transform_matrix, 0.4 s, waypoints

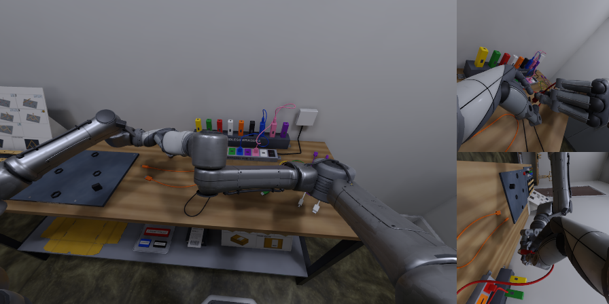R 560 196 188, 78 9 -62, -1 99 13, 0, tips 17 39 134, 17 61 135, 7 48 68, -11 47 60. L 566 201 162, -47 -81 -34, -87 50 0, 15, tips 16 -29 122, 18 -73 123, 6 -47 79, -11 -44 71. Base. Head 4 42. Camera 139 9 557, 74 5 -68, 7 -100 0
right matrix: -0.626 -0.009 0.780 0.560 0.093 0.992 0.086 0.196 -0.774 0.126 -0.620 0.188; gripper: 0.000; thumb: 0.017 0.039 0.134; index: 0.017 0.061 0.135; middle: 0.007 0.048 0.068; ring: -0.011 0.047 0.060
left matrix: -0.171 -0.866 -0.469 0.566 -0.299 0.499 -0.813 0.201 0.939 0.001 -0.344 0.162; gripper: 0.015; thumb: 0.016 -0.029 0.122; index: 0.018 -0.073 0.123; middle: 0.006 -0.047 0.079; ring: -0.011 -0.044 0.071
base: 0.000 0.000 0.000
head: 0.074 0.737

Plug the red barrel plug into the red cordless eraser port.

right matrix: -0.627 -0.014 0.779 0.567 0.086 0.993 0.086 0.191 -0.775 0.121 -0.621 0.195; thumb: 0.019 0.061 0.125; index: 0.021 0.041 0.126; ring: -0.011 0.046 0.061
left matrix: -0.172 -0.866 -0.470 0.569 -0.299 0.500 -0.813 0.241 0.939 0.001 -0.345 0.178; thumb: 0.016 -0.028 0.122; index: 0.018 -0.072 0.123; middle: 0.006 -0.047 0.080; ring: -0.011 -0.044 0.072
head: 0.073 0.737
